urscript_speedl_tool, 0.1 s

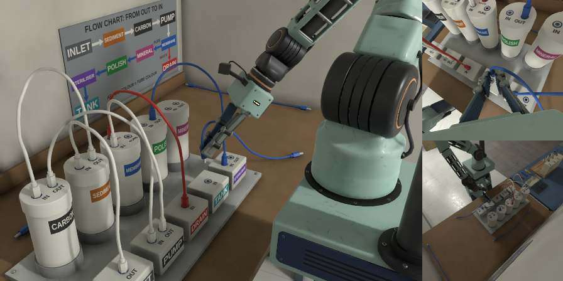R 0 480 856, -59 80 -13, -24 -1 97, 14. Base. Camera 626, 0 48 88, 100 -1 0

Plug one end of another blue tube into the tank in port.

speedl(in_tool([-0.058, -0.027, 0.043, 0.03, 0.33, -0.06]), a=5)
rq_move(255)
set_base([0.000, 0.000, 0.00])
